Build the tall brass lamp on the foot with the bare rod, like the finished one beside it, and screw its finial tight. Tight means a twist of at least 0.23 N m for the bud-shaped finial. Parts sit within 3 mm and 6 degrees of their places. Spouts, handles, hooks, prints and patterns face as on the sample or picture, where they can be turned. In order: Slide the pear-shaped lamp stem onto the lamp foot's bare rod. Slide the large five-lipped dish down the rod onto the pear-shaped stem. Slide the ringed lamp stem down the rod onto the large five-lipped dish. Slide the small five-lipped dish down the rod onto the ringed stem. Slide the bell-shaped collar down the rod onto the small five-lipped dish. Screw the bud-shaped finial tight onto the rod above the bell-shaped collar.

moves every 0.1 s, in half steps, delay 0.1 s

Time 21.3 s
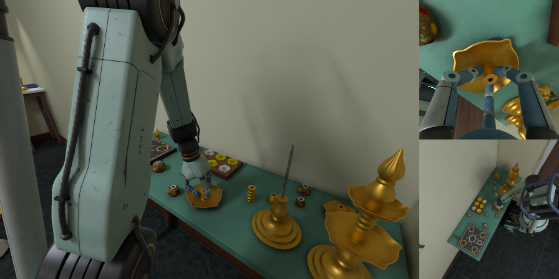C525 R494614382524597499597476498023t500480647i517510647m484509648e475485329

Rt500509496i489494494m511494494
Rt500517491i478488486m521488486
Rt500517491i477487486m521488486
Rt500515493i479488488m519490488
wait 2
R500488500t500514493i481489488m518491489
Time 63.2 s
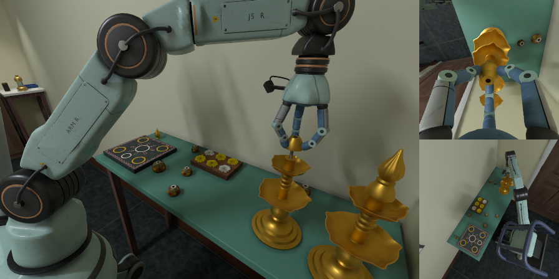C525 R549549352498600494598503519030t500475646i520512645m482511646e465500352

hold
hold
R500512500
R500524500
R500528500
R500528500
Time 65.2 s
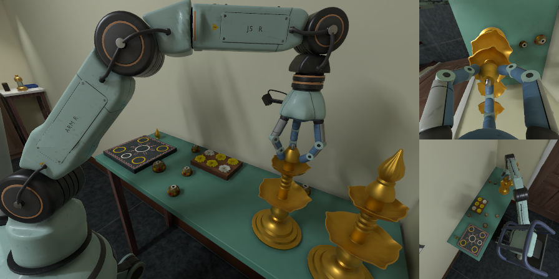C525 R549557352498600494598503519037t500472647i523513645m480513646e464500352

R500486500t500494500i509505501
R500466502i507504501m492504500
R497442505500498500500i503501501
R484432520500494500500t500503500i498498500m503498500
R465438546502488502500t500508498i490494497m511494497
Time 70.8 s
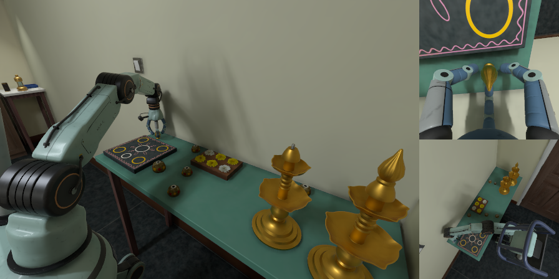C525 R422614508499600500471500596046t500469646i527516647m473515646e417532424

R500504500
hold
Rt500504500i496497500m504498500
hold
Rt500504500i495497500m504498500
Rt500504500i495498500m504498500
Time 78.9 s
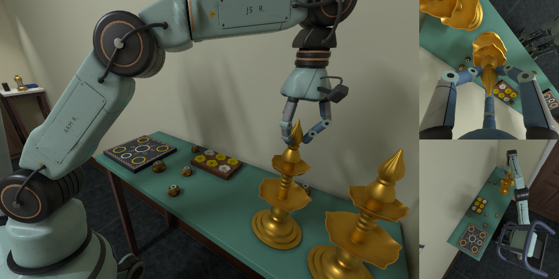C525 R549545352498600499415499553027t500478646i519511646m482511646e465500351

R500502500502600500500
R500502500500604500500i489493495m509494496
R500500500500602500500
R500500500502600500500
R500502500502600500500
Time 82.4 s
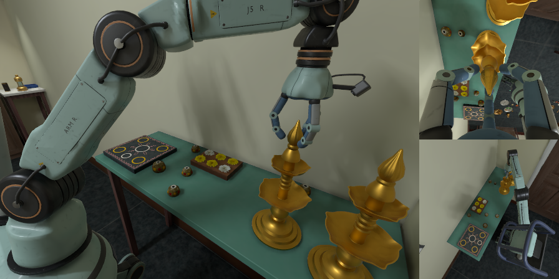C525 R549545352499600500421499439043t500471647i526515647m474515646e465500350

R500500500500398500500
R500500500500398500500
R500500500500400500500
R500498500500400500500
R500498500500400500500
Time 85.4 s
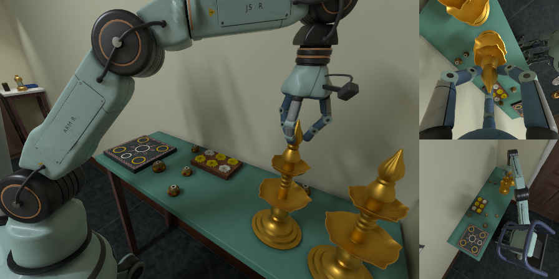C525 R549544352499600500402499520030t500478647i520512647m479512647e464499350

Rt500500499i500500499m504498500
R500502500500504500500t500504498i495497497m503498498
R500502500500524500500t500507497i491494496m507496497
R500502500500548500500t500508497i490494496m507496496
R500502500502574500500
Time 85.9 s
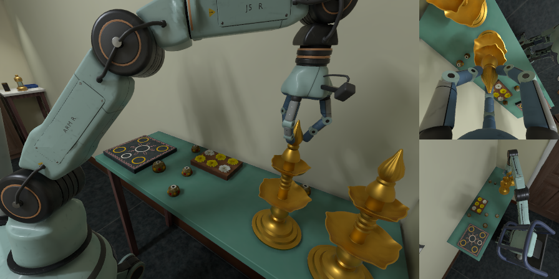C525 R549544352500600500405499532028t500479647i519511647m481511646e464499350

R500502500502594500500
R500502500500602500500t500508497i489494496m507495497
R500502500500600500500t500509497i488494495m509494496
R500502502500600500500i487493494m510493495
R500502502502602500500
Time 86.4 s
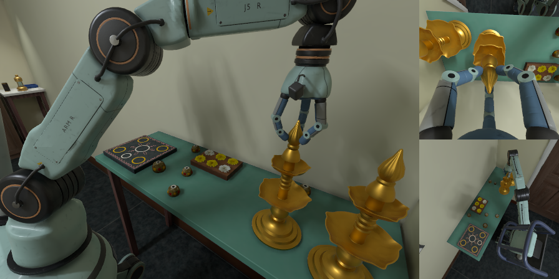C525 R549544352500600501465500594028t500479647i519511647m481511646e463499350

R502502502502604500500t500509496
R502502500500602500500
R502502502500604500500
R502502502502602500500
R502502500502602500500
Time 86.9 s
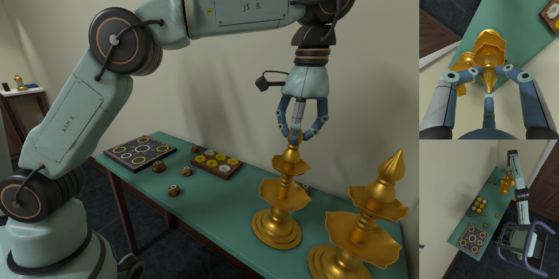C525 R549545352501600500566500575027t500479646i519510647m481511646e463499351

R502502500502604500500
R502502500500602500500
R502502500500600500500
R502502500500602500500
R502502500500602498500
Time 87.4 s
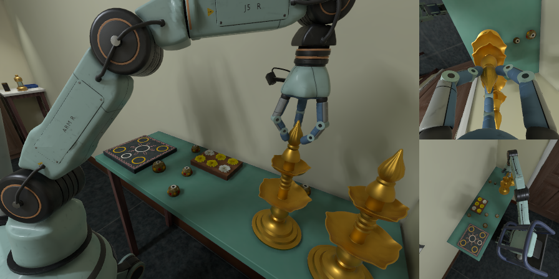C525 R549545352500600499599500489027t500479646i519511647m481511646e464499351

R502502500500604498500
R502502500502604500500
R502502500502600500500
R502502500500602500500
R502502500500602500500
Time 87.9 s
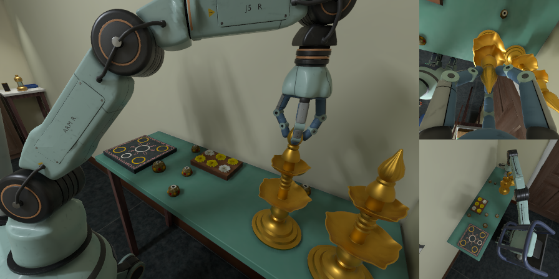C525 R549545352499600499546500411027t500479646i519511646m481510646e464499351

R502502500500602498500
R500502500500602498500i489494495m510494496
R500502500500602500500
R502502500500602500500
R500502500500602500500
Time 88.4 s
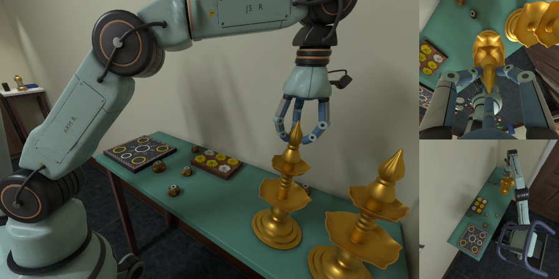C525 R549545352499600500462499407027t500479646i518511646m481511646e464499351

R500502500502604500500
R500502500502600500500t500507498i491495497m507495497
R500502500500582500500t500502499i497498499m502498499
R500502500500562500500t500499500i501501500m499501500
R500502500500534500500t500497500i502502500m497502500
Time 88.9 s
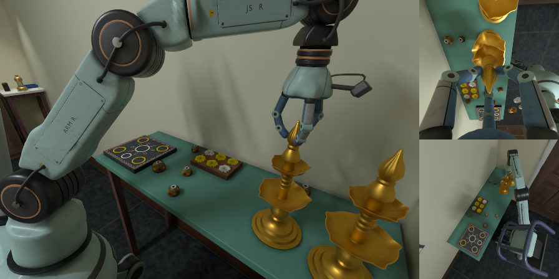C525 R549545352499600501403499475029t500478647i520511647m480511646e464499350

R500502500500504500500t500495500i504503500m495502500
R500500500500476500500t500493500i506504500m493504500
R500498500500452500500m496502501
R500500500498426500500t500497500i503501500m498501500
R500500500498406500500
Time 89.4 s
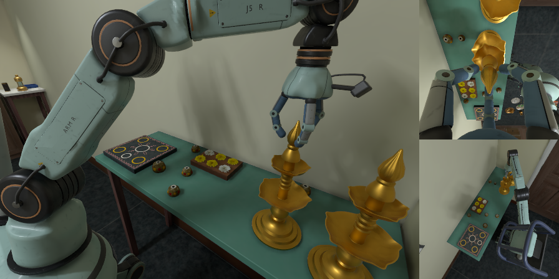C525 R549545352499600500416499446044t500470647i526515647m474515647e464499350

R500500502500400500500
R500500500500400500500
R500500500500400500500
R500500500500398500500
R500500500500398500500
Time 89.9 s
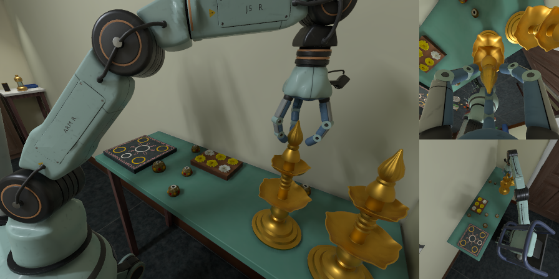C525 R549545352500600499495499400044t500470647i526515647m474514646e464499351

R500500500500398500500
R500500500500398500500
R500500500498398500500
R500500500498398500500
R500500500500398500500
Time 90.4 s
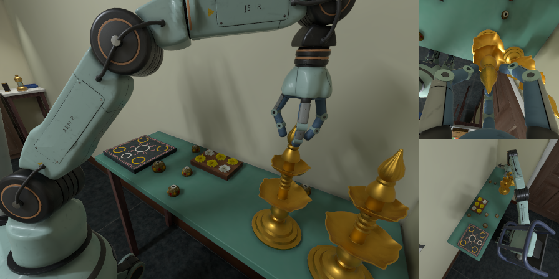C525 R549545352500600499580499440044t500470647i526515647m474514646e463499351

R500500500500398500500
R500500500498398500500
R500500500498398500500
R500500500500396500500
R500500500500398502500
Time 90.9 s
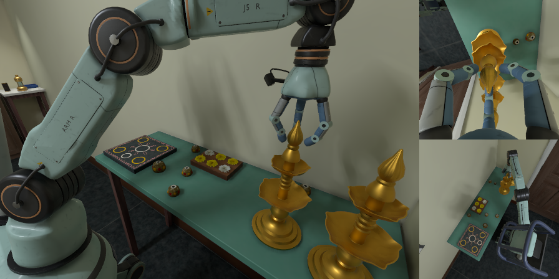C525 R549545352501600500595499532044t500470647i526515647m474514646e463498351

R500500500498398500500
R500500500498398500500
R500500500500398500500
R500500500500400500500
R500500500498400500500
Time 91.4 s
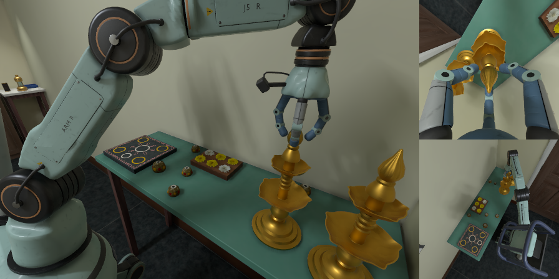C525 R549545352501600501527499596044t500470647i526515647m474514646e463498350

R500500500498398500500
R500500500500398500500
R500500500500398500500
R500500500500398500500
R500500500498398500500
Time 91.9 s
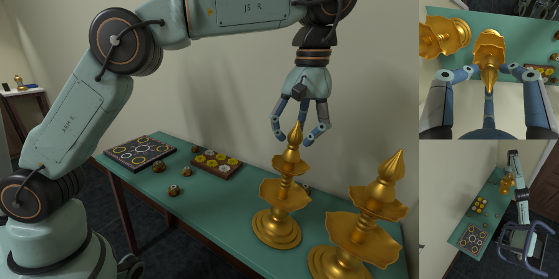C525 R549545352500600501436499577044t500470647i526515647m474514646e464499350

R500500500498402500500t500505500i495497500m504498500
R500500500500418500500
R500500500500438500500t500505500i495497500
R500500500500466500500t500505500i495497499m504498500
R500500500500490500500t500505500i495497500m504498500
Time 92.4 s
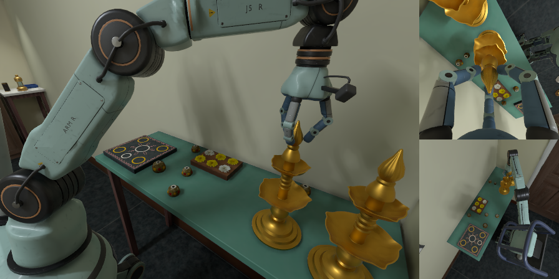C525 R549545352499600501403499522034t500475647i521512647m478512646e464499350

Rt500505500i499500500m504498500
Rt500500499m501500500
R500502500500504500500t500504498i494496497m504498498
R500502500500524500500t500507497i490493495m508496496
R500502500500548500500i490494496m507496497
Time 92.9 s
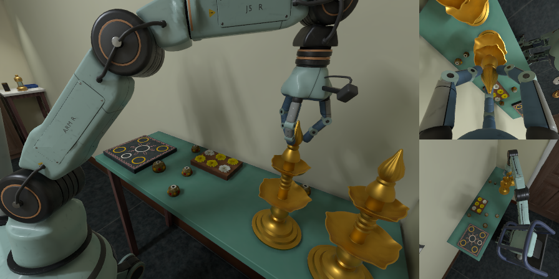C525 R549545352500600501404499528029t500478646i520511647m481511646e464499350

R500502500500574500500
R500500500500592500500
R500500500500598500500m507495497
R500502500502602500500t500508497i489495495m508494496
R500502502502602500500i488494495m509494496
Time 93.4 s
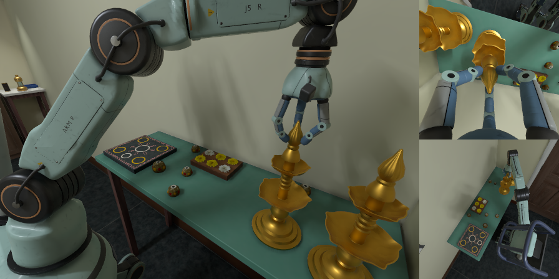C525 R549545352500600501458499591028t500479646i520511647m481511646e463499350

R500500502500600500500t500509497m509494496
R500500502500604500500
R500502500502604500500m509494496
R502502500502602500500
R502502502500602500500
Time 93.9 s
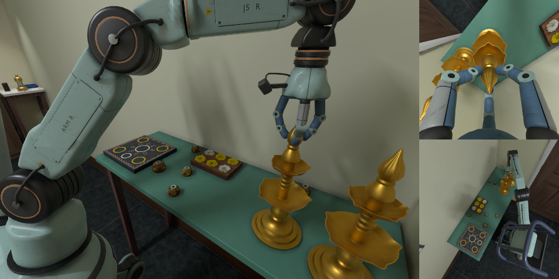C525 R549545352501600500551499586028t500479647i519511647m481511646e463498351

R502502502500602500500
R502502502502602500500
R502502500502602500500
R502502500500602500500
R502502500500602500500
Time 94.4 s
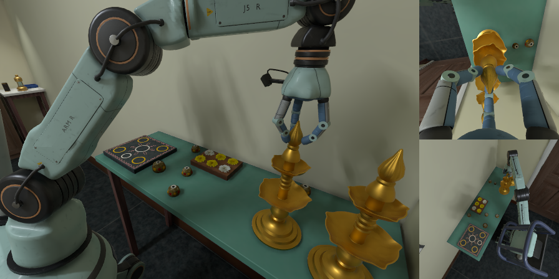C525 R549545352500600500599500516028t500478647i519511647m481511646e463499351

R502502500502602500500
R502502500502600498500
R502502500500602500500
R502502500500602500500
R502502500500602500500
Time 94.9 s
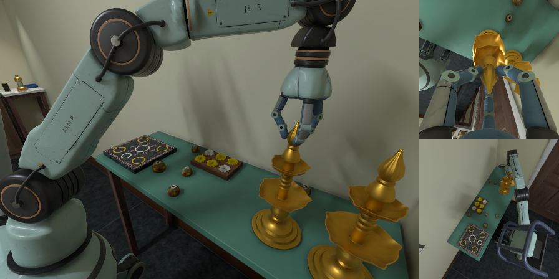C525 R549545352500600499562500421028t500478647i519511647m481511646e464499351

R500502500500602500500
R502502500500604500500
R502502500500602498500
R500502500500602498500
R500502500500602500500
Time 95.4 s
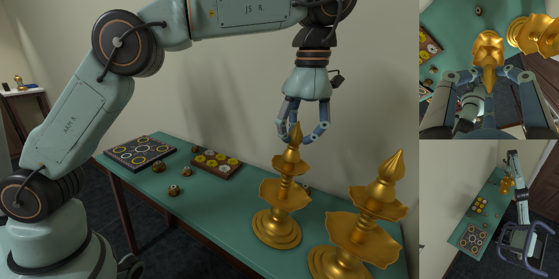C525 R549545352500600499470499405028t500479647i519511647m481511646e464499351

R502502500500600500500
R500502500500600500500
R500502500502600500500t500507497i491495496m507495497
R500502500502582500500t500502499i497498499m502498499
R500502500500560500500t500499500i501500500m499500500
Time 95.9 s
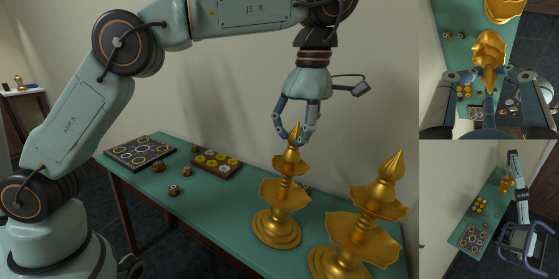C525 R549545352499600501406500465028t500478647i519511647m480511646e464499350

R500500500498532500500t500497500i503502500m497502500
R500500500500506500500t500495500i504503500m496502500
R500500500500476500500t500492500i506504500m493504500
R500500500500452500500t500494500i504502500m496502500
R500500500500426500500t500497500
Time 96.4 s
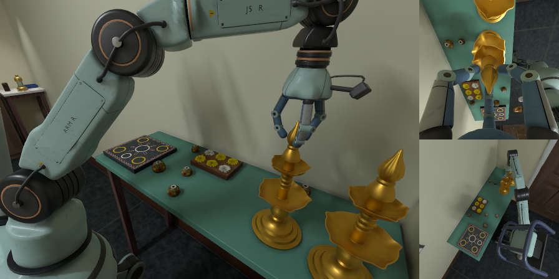C525 R549545352499600500408499461043t500470647i525515647m474515646e464499350

R500500500500408500500
R500500500498400500500
R500500500498398500500
R500500500500400500500
R500500500500398500500
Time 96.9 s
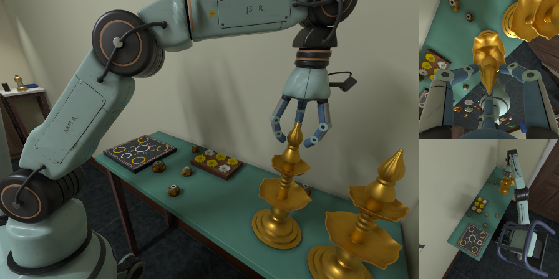C525 R549545352499600499467499406044t500470647i526515647m474515646e464499351

R500500500500398500500
R500500500500398500500
R500500500500398500500
R500500500498398500500
R500500500498398500500
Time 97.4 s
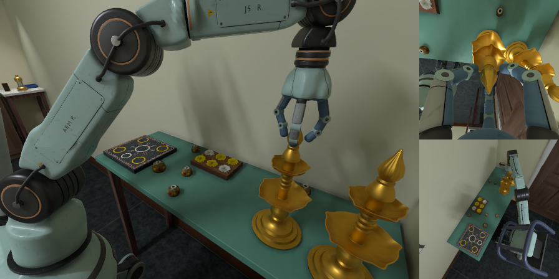C525 R549545352500600499566499425044t500470647i526515647m474515646e463499351

R500500500500398500500
R500500500500398500500
R500500500498398500500
R500500500498398500500
R500500500500396502500
